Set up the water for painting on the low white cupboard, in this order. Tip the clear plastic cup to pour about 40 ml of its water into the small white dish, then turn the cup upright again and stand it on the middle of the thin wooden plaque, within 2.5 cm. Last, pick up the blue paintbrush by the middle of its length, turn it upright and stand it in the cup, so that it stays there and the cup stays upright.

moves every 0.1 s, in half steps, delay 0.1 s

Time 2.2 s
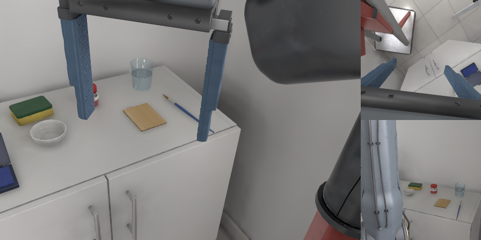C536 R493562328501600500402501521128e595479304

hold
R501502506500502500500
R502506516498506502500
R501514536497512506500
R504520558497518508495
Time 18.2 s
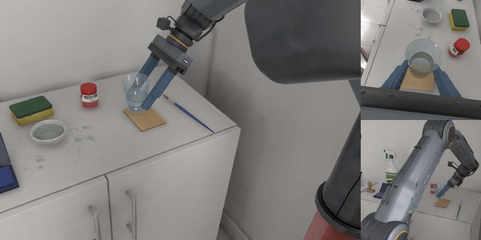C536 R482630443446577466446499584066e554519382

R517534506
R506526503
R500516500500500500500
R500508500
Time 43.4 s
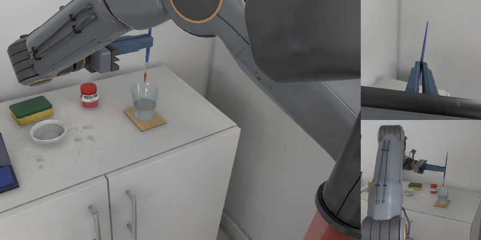C536 R487587446574507567567500426007e512526352

hold
hold
hold
hold
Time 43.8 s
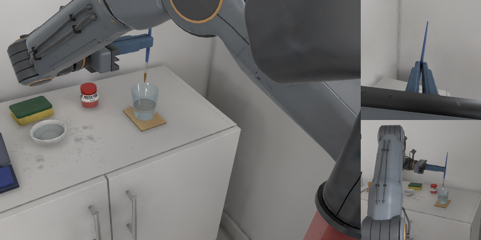C536 R487587446574507567567500426007e512526352

hold
hold
hold
hold
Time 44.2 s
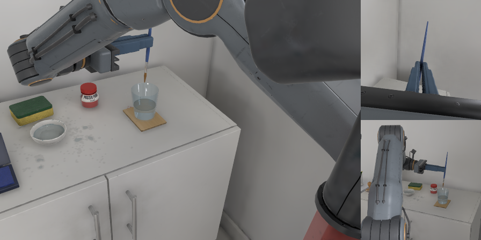C536 R487587446574507567567500426007e512526352

hold
hold
hold
hold
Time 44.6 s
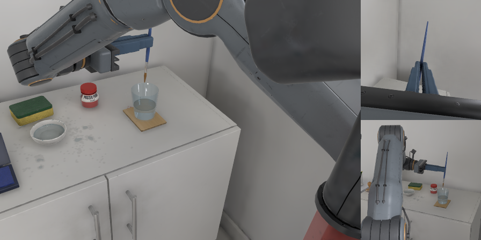C536 R487587446574507567567500426007e512526352

hold
R502506502498500502500
R504516504495500507500
R507532507491500509500
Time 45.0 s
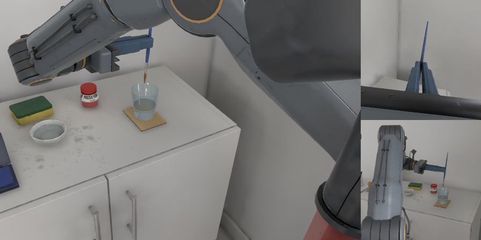C536 R487588446574509567567500426007e512526352

R507546509489500513500
R509558511485500515500
R511562511484500518500
R511564511484500520500
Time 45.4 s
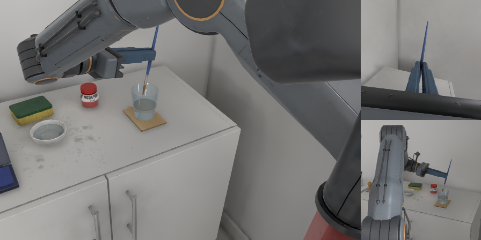C536 R489599448573522565567500425007e513526353

R511558509484500520500
R509550507485500515500
R507542505489500513500
R504532504493500509500
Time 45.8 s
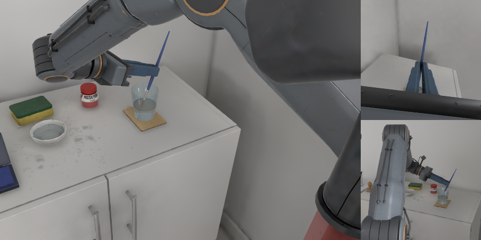C536 R491612451569539561566500425007e515526356

R502520502495498507500
R500512502
R500504500
hold
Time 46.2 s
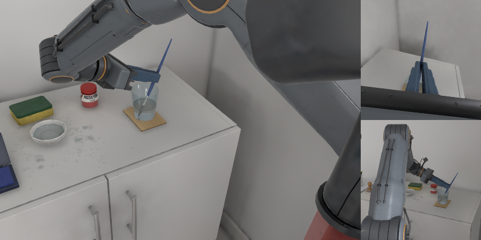C536 R492615451567543561567500426007e516525357

R500500500
hold
hold
hold
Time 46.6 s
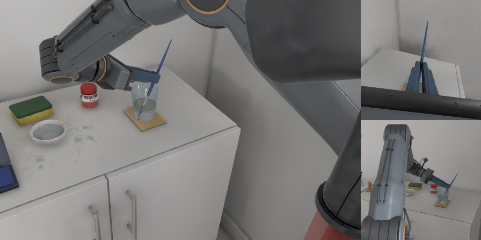C536 R492615451567543561567500426007e516526357

hold
R500500500500500500527
hold
hold
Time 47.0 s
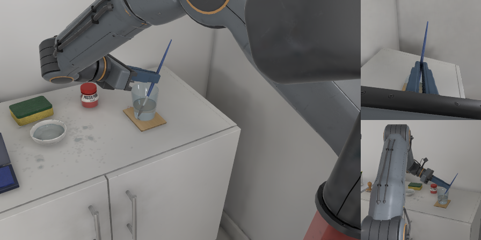C536 R492615451567543561567500426007e516526357

hold
hold
hold
R498498496500500500506
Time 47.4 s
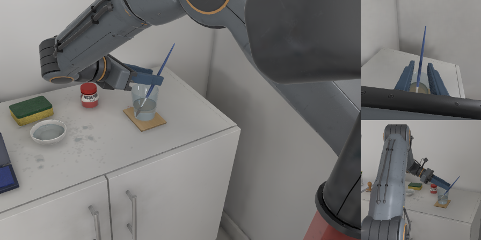C536 R492615451567543561567500426034e516526357

R493494493
R487486487500500500519
R478476480
R467462471500500500525
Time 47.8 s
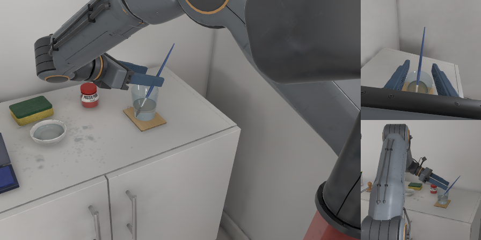C536 R489613449567543561567500426059e515525356

R460448464
R458436462500502500527
R458424462
R462424463500500500518
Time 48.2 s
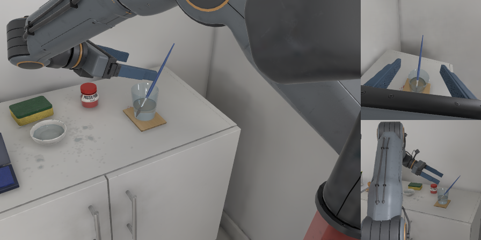C536 R481601441567543560567500425107e514523350

R469434469
R476448478500500500505
R483464486
R489480491
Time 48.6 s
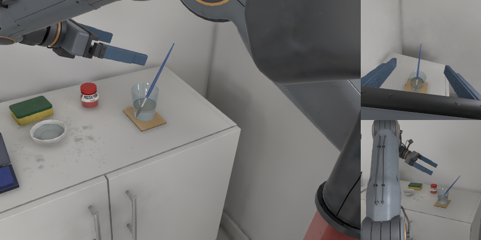C536 R474587435567543560567501426128e514519345

hold
hold
hold
hold
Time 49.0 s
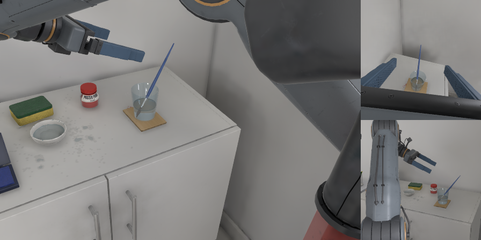C536 R473586434567543561567501426128e514519345

hold
hold
hold
hold
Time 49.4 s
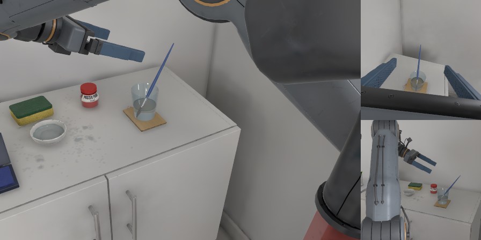C536 R473586434567543561567501426128e514519345

hold
hold
hold
hold
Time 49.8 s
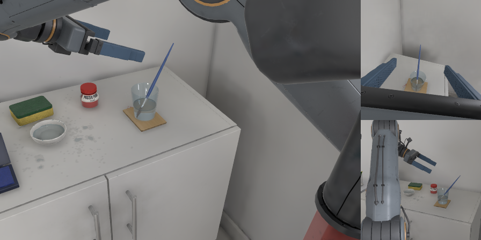C536 R473586434567543561567501426128e514519345

hold
hold
hold
hold
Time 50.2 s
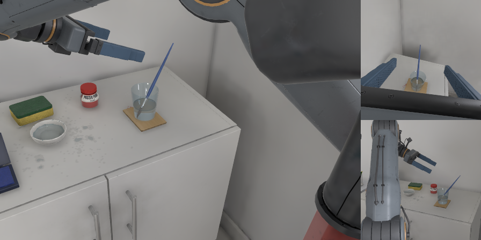C536 R473586434567543561567501426128e514519345

hold
hold
hold
hold
